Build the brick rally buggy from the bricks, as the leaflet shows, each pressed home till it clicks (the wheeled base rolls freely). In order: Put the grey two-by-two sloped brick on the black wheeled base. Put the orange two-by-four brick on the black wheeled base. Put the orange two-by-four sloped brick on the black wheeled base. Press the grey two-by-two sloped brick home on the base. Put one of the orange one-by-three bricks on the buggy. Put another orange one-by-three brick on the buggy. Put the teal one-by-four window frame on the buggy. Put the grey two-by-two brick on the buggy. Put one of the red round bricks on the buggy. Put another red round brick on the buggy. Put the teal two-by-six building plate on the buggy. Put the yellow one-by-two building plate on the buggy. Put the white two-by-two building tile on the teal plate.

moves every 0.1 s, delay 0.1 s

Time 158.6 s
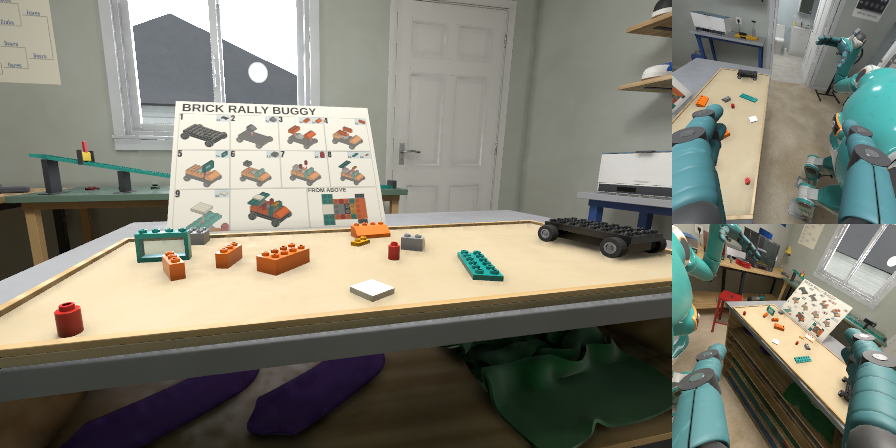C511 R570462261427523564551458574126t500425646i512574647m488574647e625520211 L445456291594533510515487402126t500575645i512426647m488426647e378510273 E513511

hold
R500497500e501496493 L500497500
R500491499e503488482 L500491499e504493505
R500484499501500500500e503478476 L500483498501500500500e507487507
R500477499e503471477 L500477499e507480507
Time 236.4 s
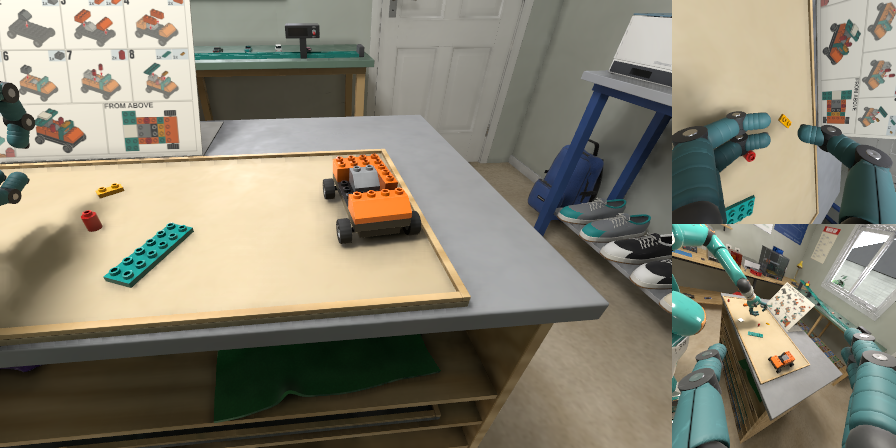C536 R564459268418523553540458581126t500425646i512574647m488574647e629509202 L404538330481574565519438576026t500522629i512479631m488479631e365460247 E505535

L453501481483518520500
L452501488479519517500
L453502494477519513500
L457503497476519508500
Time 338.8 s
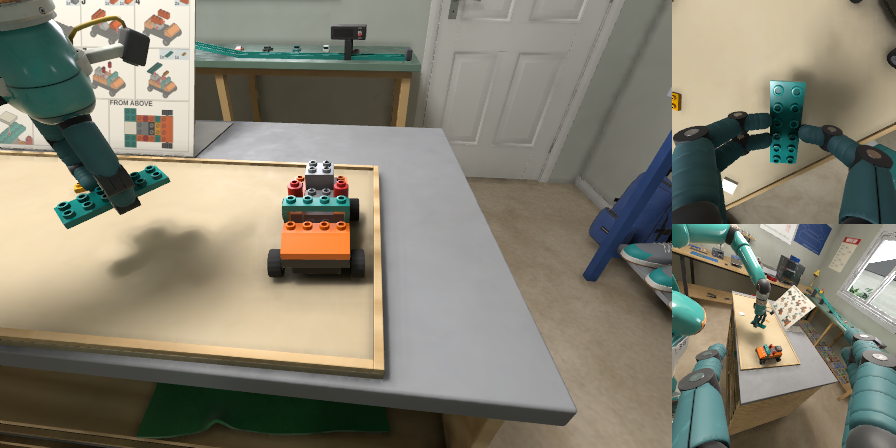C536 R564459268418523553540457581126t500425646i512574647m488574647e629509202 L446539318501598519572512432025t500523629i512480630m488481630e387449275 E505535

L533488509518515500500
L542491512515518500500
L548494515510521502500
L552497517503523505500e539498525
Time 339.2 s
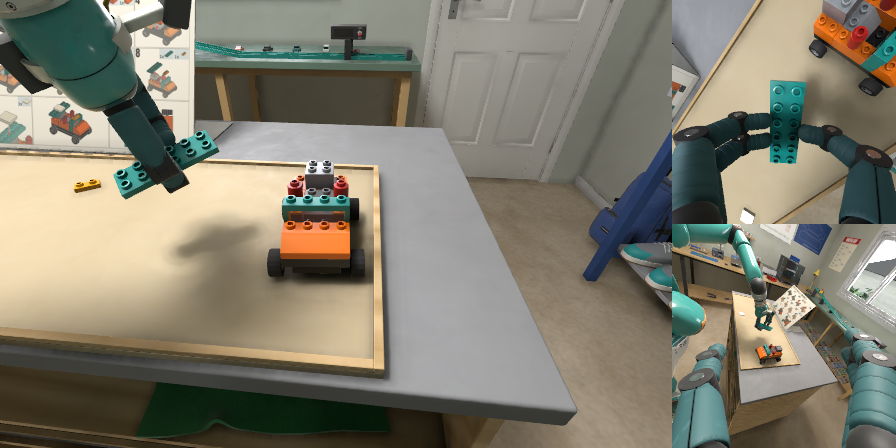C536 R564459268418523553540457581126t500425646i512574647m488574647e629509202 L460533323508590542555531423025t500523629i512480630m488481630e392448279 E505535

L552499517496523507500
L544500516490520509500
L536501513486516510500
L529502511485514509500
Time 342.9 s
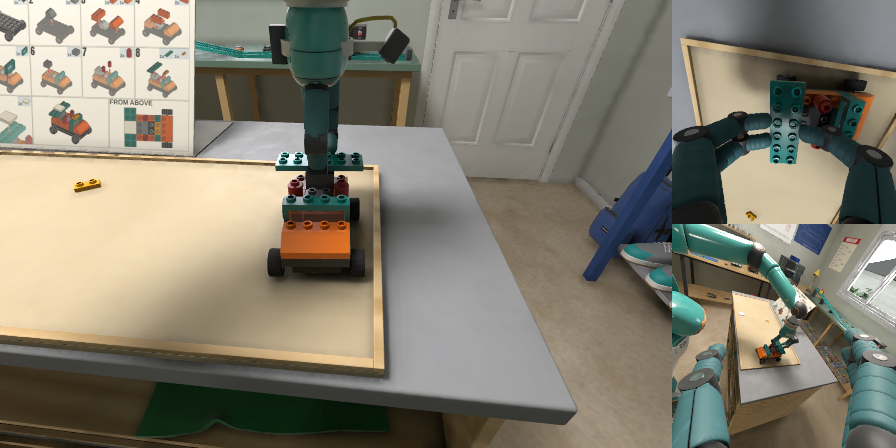C536 R564459268418523553540458581126t500425646i512574647m488574647e629508202 L494538334500600501502501400026t500523629i512480630m488480630e435456296 E505535

L500506500
L500507500
L500507499
L500506499
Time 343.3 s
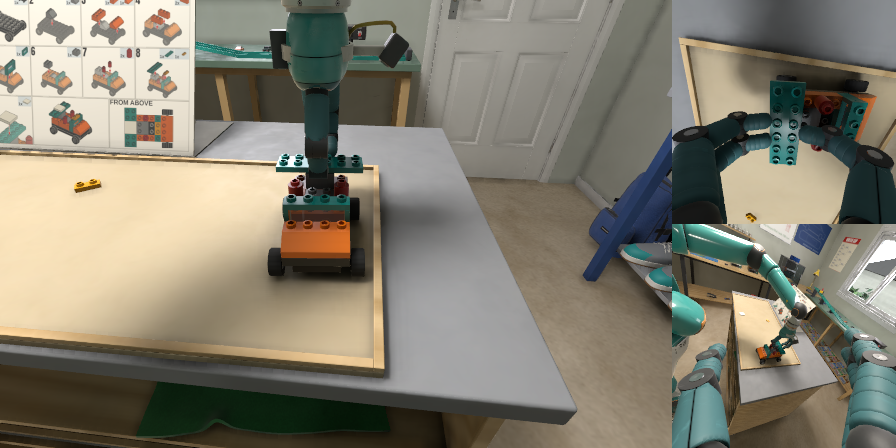C536 R564459268418523553540458581126t500425646i512574647m488574647e629508202 L494539334500600501502501400026t500523628i512480630m488480630e435457296 E505535

L500506499
L500507500
hold
L500507499
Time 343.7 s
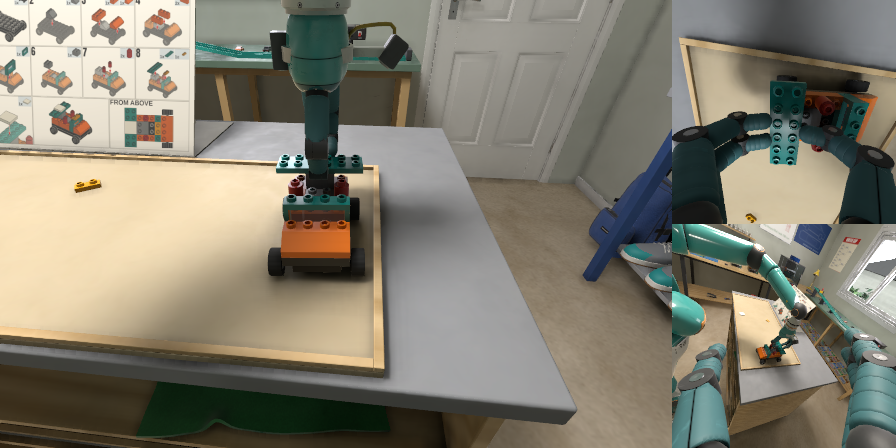C536 R564459268418523553540457581126t500425646i512574647m488574647e629509202 L494540335500600502502502400026t500523628i512480629m488480630e435457296 E505535

hold
hold
hold
L500504499
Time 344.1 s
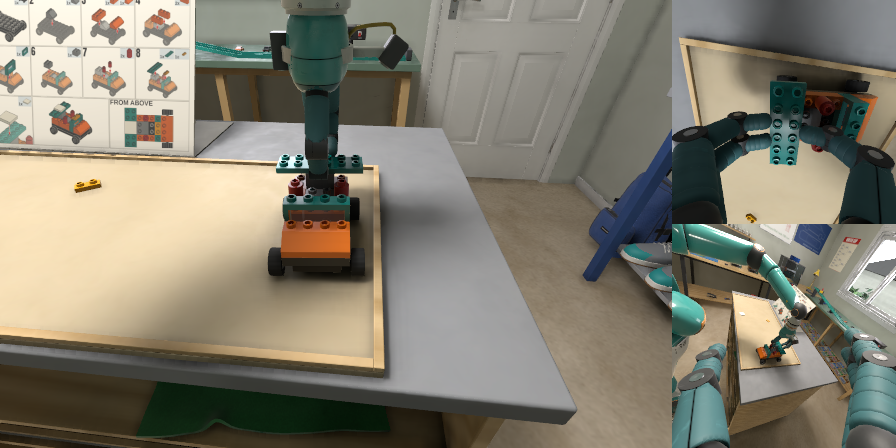C536 R564459268418523553540458581126t500425646i512574647m488574647e629509202 L494540335500600502502502400026t500523628i512480629m488480629e435457296 E505535

L500501499
L500501499t500499500i500501500m500501500
Lt500501500i500499500m500499500
L500501500t500503500i500498500m500498500
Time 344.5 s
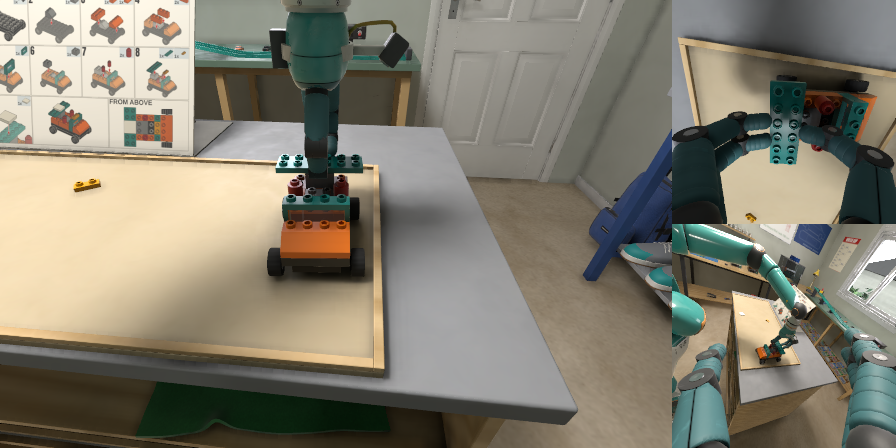C536 R564459268418523553540457581126t500425646i512574647m488574647e629508202 L494539334500600501502501400026t500523629i512480630m488480630e435456296 E505535

Lt500504500i500496500m500496500
Lt500505500i500495500m500495500
Lt500503500i500495500m500495500
Li500496501m500496501
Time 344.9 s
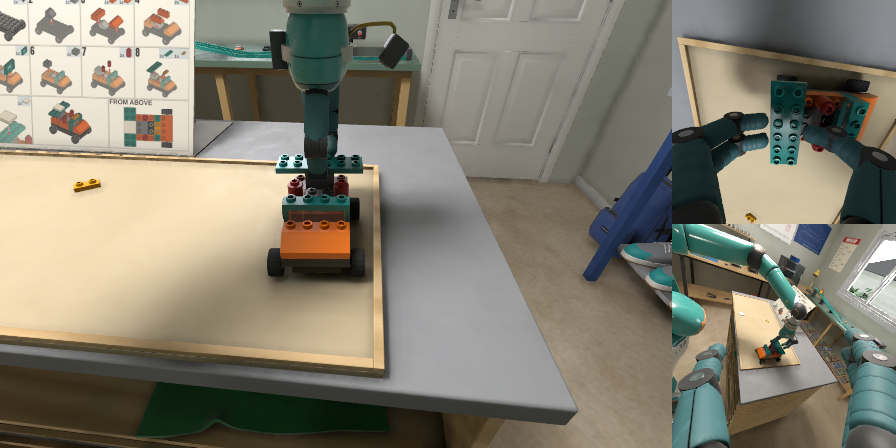C536 R564459268418523553540457581126t500425646i512574647m488574647e629508202 L494539334500600501502501400034t500528628i512476630m488476630e435457296 E505535

Lt500500501i500497501
Lt500500501
Lm500499500
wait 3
L499492500
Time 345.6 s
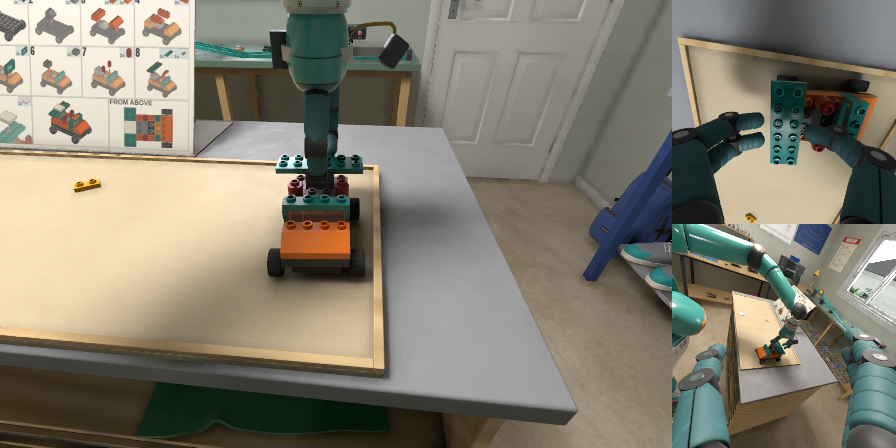C536 R564459268418523553540457581126t500425646i512574647m488574647e629508202 L494539334500600501502501400039t500529629i512473631m488473631e435457296 E505535

L497483500503500499500
L489480502513498495500
L481483502522497490500t500498500i500502500m500502500
L475486503526496488500t500494500i500505500m500505500
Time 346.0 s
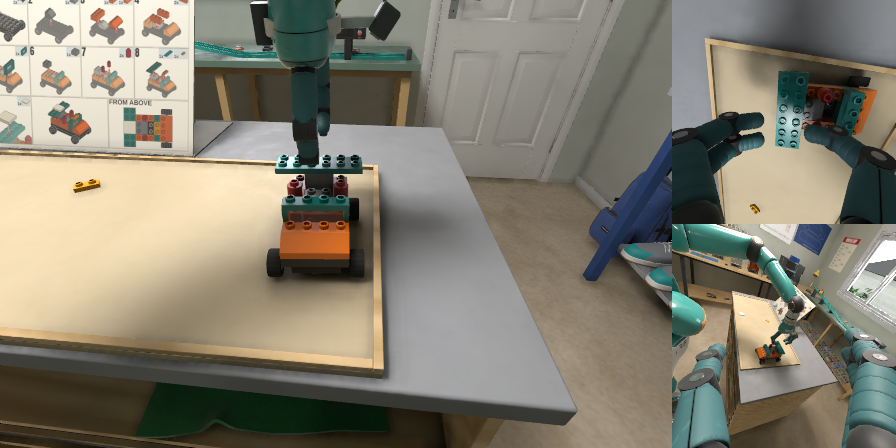C536 R564459268418523553540457581126t500425646i512574647m488574647e629508202 L491533335504599515504514401039t500528629i512473631m488473631e429451295 E505535

L472491503527495488500e456481483
L468495504526494490500i500504500m500505500
L459496506524492491500t500503500i500501500m500501500
L449497510521490494500t500501499i500501499m500501499
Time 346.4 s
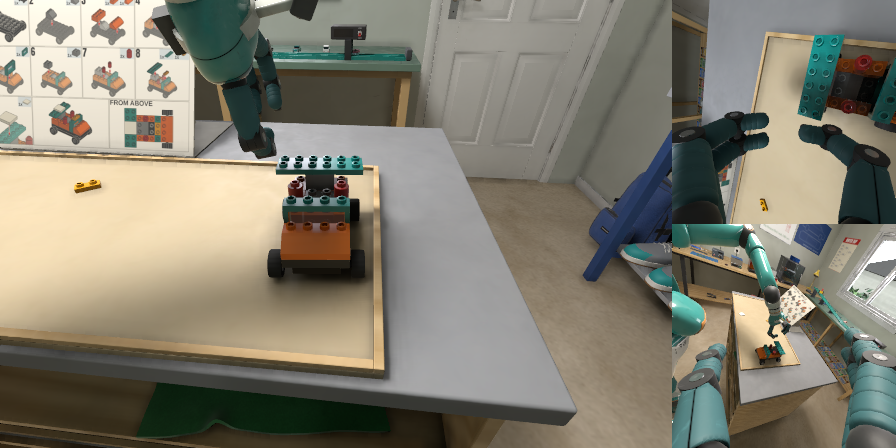C536 R564459268418523553540457581126t500425646i512574647m488574647e628509202 L478529337516584552516550415028t500523630i512478630m488478630e409444288 E505535

L441497514514489498500t500499500i500501500m500501500
L439498515506488501500t500499500i500502500m500502500e467501478
L438501515502488502500i500500501m500500501e473496478
L438503516499488502500t500499500i500501500m500501500e477496479
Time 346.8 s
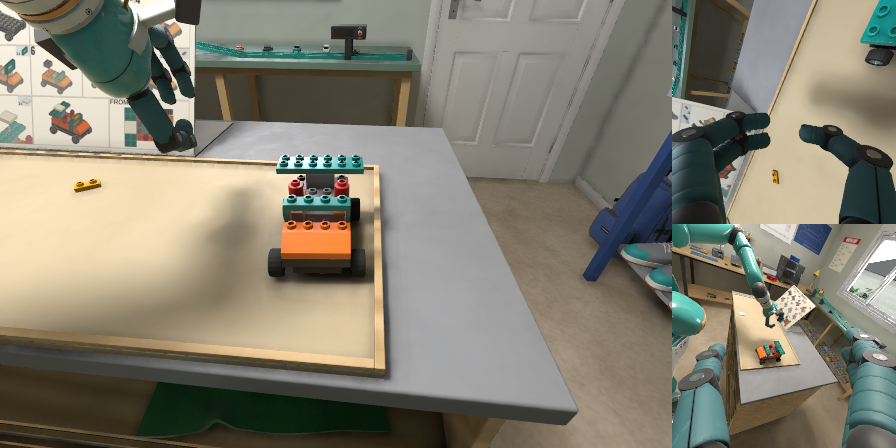C536 R564459268418523553540458581126t500425646i512574647m488574647e629508202 L452528343507573568531563429027t500524629i512479630m488479630e391448278 E505535

L438504516495488502500m500499500e482494482
L440509514488489502500e489494488
L451508513482490500500t500499500e498493496
L461506512477492499500e503500503
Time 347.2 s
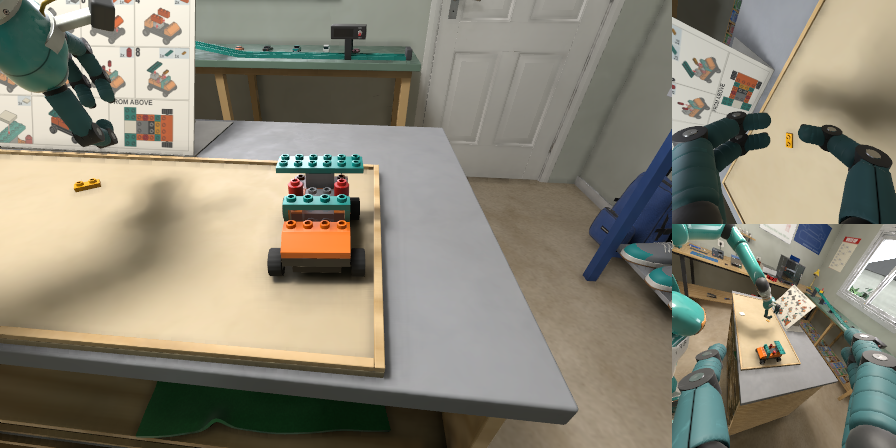C536 R564459268418523553540458581126t500425646i512574647m488574647e629508202 L425530349495581558542555428027t500523629i512479630m488479630e383446271 E505535

L469510510474493498500e507513511
L475514508472494496500m500501500e513522518
L480517507473496495500
L485524505476497495500
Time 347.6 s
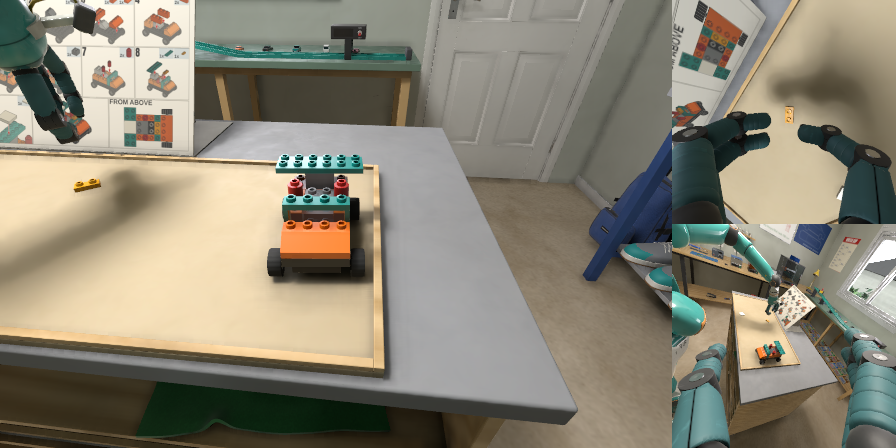C536 R564459268418523553540457581126t500425646i512574647m488574647e629508202 L411536353496598519552518417026t500522629i512479630m488479630e388453277 E505535

L489531504480498496500
L494528502489499498500
L498522501
L499513500
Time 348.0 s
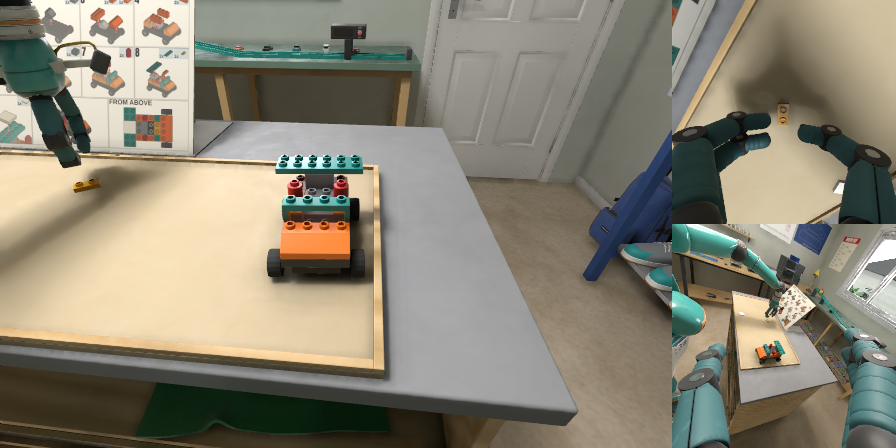C536 R564459268418523553540458581126t500425646i512574647m488574647e629508202 L408547353501600500554499416026t500522629i512479630m488479630e397463284 E505535

L499506500
hold
hold
hold
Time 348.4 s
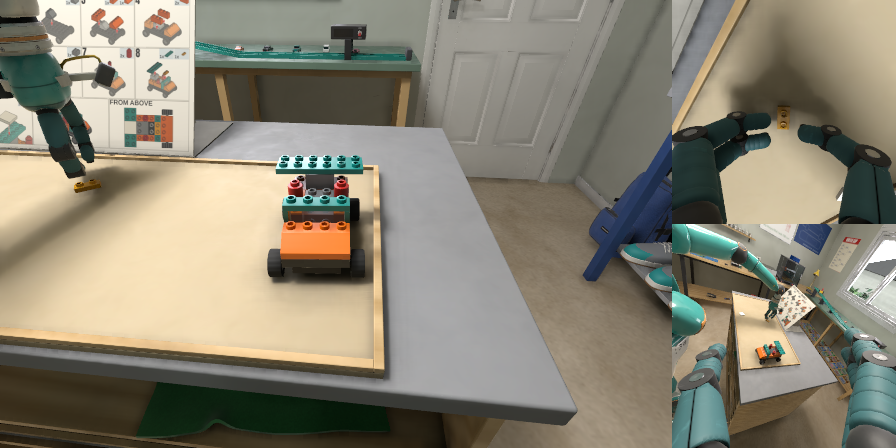C536 R564459268418523553540457581126t500425646i512574647m488574647e629508202 L408550353500600500554500416026t500522629i512479630m488479630e397465284 E505535

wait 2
L498507500
L497513500499499500500
L498516500
L500513501
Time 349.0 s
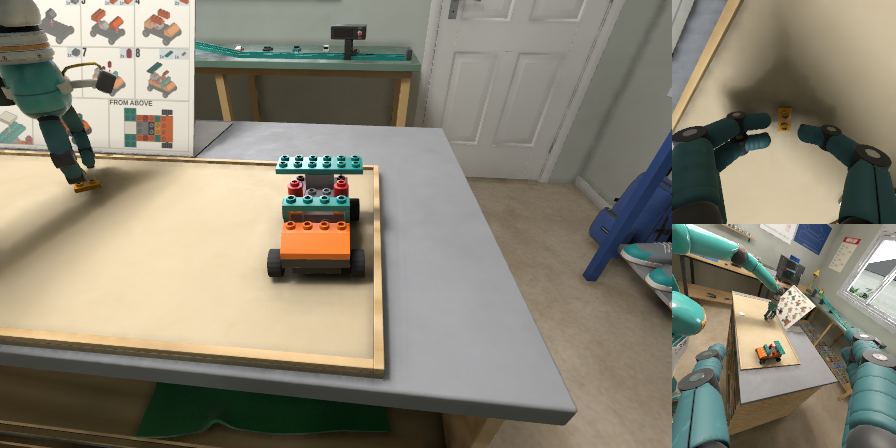C536 R564459268418523553540457581126t500425646i512574647m488574647e629509202 L407553353500600500555500416026t500522629i512479630m488479630e398467285 E505535

L500510500
L500506500
L500503500
hold
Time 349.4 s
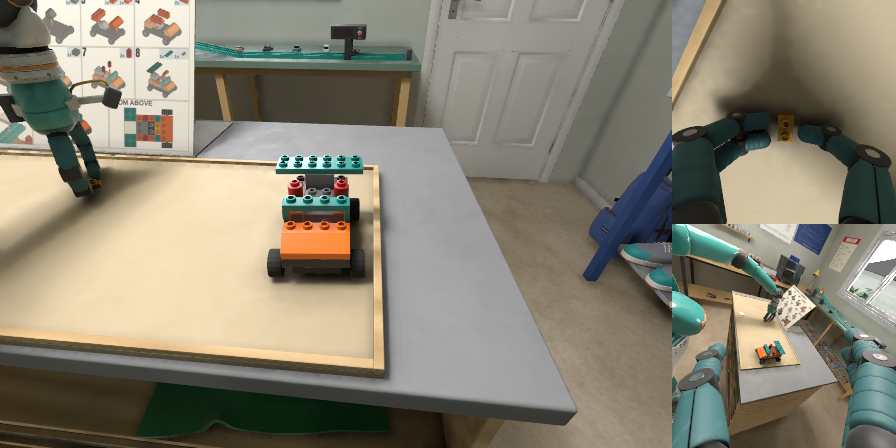C536 R564459268418523553540457581126t500425646i512574647m488574647e629508202 L407557353500600499555499416026t500522629i512479630m488479630e399470285 E505535

hold
Lt500496500i500504500m500504500
Lt500495500i500505500m500505500
Lm500505500
Lt500497500i500505500m500505500
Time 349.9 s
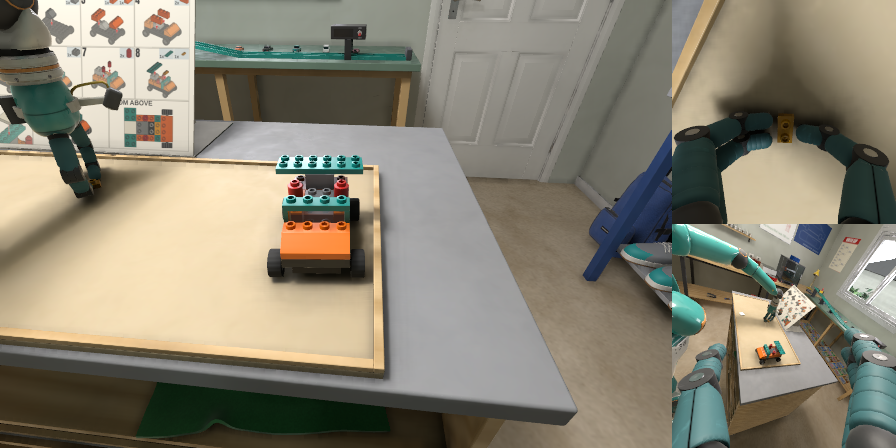C536 R564459268418523553540457581126t500425646i512574647m488574647e629508202 L407557353500600500555500416020t500519629i512482630m488482630e399470285 E505535

Lt500497500i500505500m500505500
Lt500497500i500505500m500505500
Lt500496500i500505500m500505500
Lt500500499i500501499m500501499
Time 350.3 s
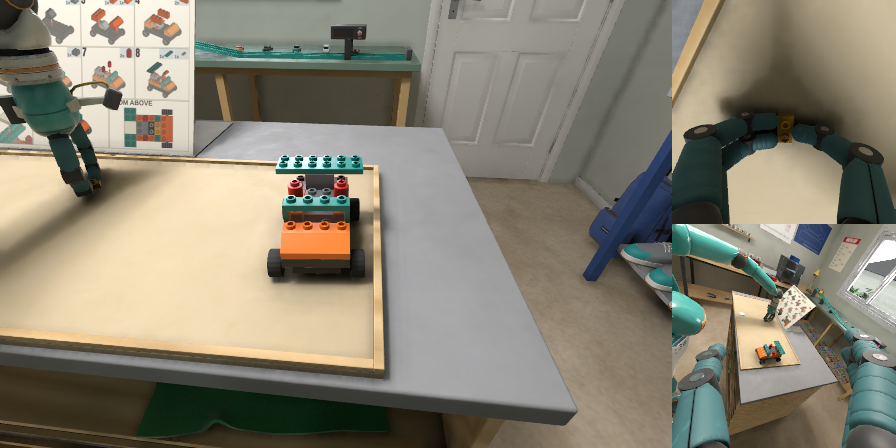C536 R564459268418523553540457581126t500425646i512574647m488574647e629509202 L407557353500600500555500416012t500516630i512487631m488487631e399470285 E505535

hold
hold
L500497500t500498499i500502499m500502499
L500491500i500502500m500502500
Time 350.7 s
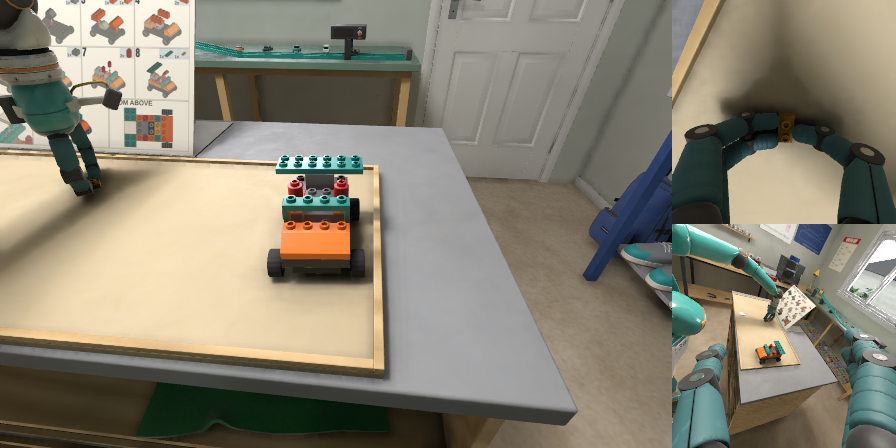C536 R564459268418523553540458581126t500425646i512574647m488574647e629509202 L407557353500600499555500416012t500517629i512487630m488487630e399470285 E505535

L501480500502500500500
L504471499505500501500
L507470496510501502500t500497501i500502501m500503501
L509478495512502502500t500496501i500504501m500504501
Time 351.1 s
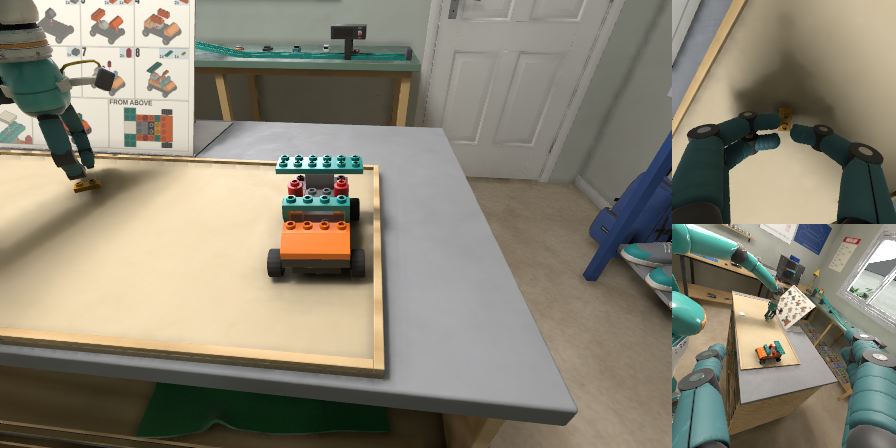C536 R564459268418523553540457581126t500425646i512574647m488574647e629508202 L408548353499600505555505417008t500515629i512489630m488489630e393461281 E505535

L505490496t500496501i500505500m500505500
Lt500495500i500505500m500505500
Lt500495500i500504500
L500500501t500496500m500502500
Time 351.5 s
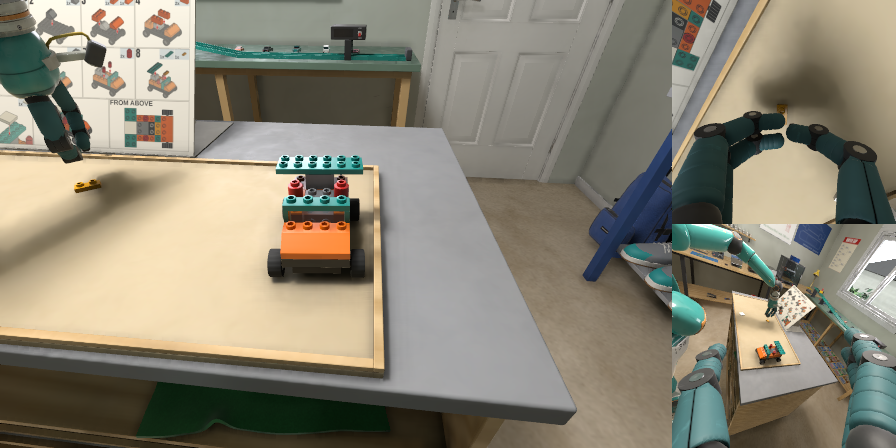C536 R564459268418523553540458581126t500425646i512574647m488574647e629509202 L410544352497599514553513416000t500510630i512494631m488494631e390457279 E505535

L499499501498500500500t500500499i500501499m500501499
L497499502496500499500t500499499i500502499m500502499
L495502505493500499500
L494507506491500499500
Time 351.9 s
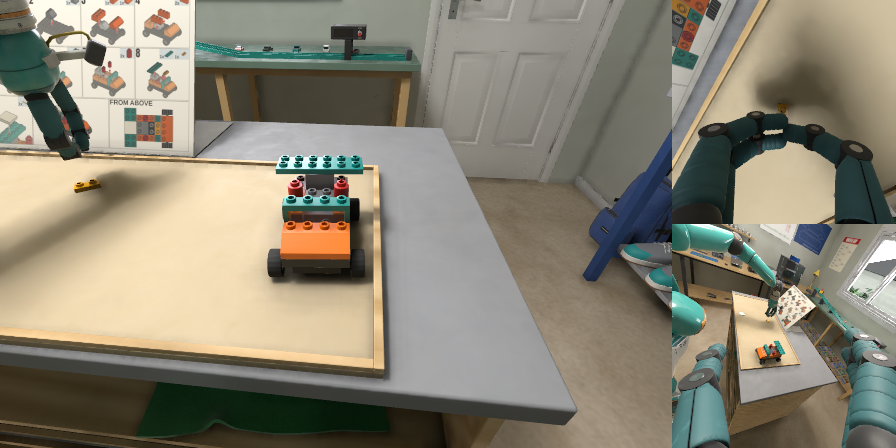C536 R564459268418523553540457581126t500425646i512574647m488574647e629509202 L410543352498599511553510416000t500508629i512496630m488496630e391458280 E505535

L496511504493500499500
L498513502496500499500
L499511501
L499508500499500500500
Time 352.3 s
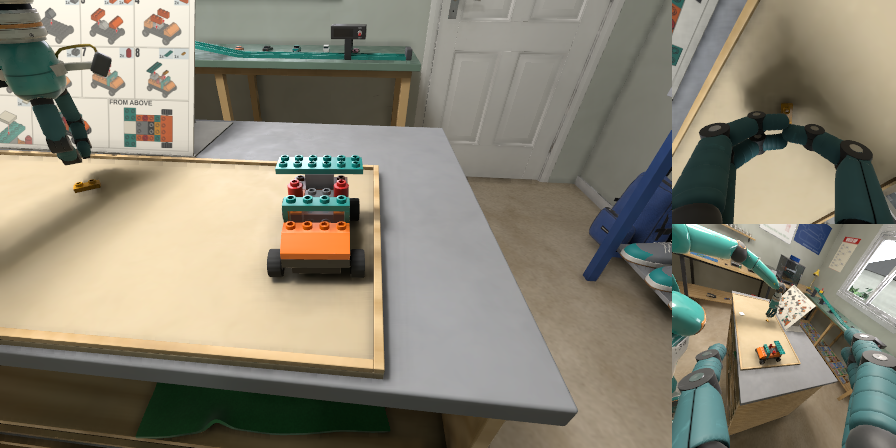C536 R564459268418523553540458581126t500425646i512574647m488574647e629508202 L408548354500600501553501416000t500507629i512497630m488497630e397464284 E505535

Lt500504500i500495500m500495500
L500502500t500511500i500488500m500488500
Lt500515502i500483500m500483500
hold
